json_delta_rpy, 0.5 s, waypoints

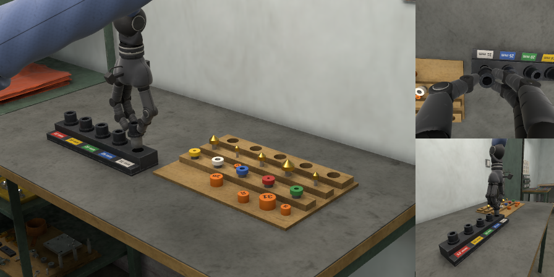R 626 -72 115, 0 5 -100, -12 99 5, 22, tips 0 -21 176, 15 23 178, -15 24 178. Camera -223 -1445 751, 57 72 -39, 78 -63 -4

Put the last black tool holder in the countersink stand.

{"arm": {"position": {"x": 0.1, "y": -0.3, "z": -5.9}, "grip": 0.05, "thumb": {"thumb_x": 0.0, "thumb_y": 26.8, "thumb_z": -12.4}, "index": {"index_x": 0.0, "index_y": -22.9, "index_z": -9.0}, "middle": {"middle_x": 0.0, "middle_y": -23.0, "middle_z": -9.0}}}
